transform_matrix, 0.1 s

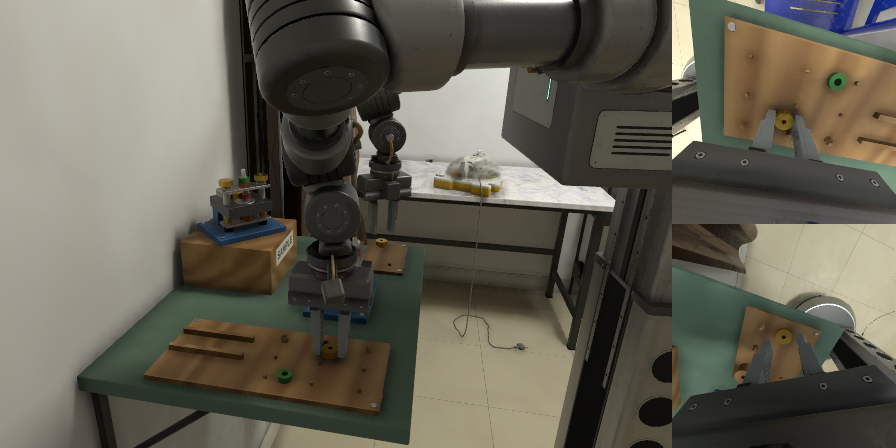R 356 -211 55, 0 0 -100, -89 -45 0, 34. L 425 215 28, 0 0 -100, 100 -10 0, 24. Base. Camera 365 804 435, 9 -93 -35, -99 -10 2
right matrix: 0.450 -0.893 -0.002 0.356 -0.893 -0.450 -0.002 -0.211 0.001 0.003 -1.000 0.055; gripper: 0.034
left matrix: 0.099 0.995 0.001 0.425 0.995 -0.099 0.001 0.215 0.001 0.001 -1.000 0.028; gripper: 0.024
base: 0.000 0.000 0.000

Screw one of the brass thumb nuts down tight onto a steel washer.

left matrix: 0.099 0.995 0.002 0.424 0.995 -0.099 0.001 0.215 0.002 0.001 -1.000 0.027; gripper: 0.014
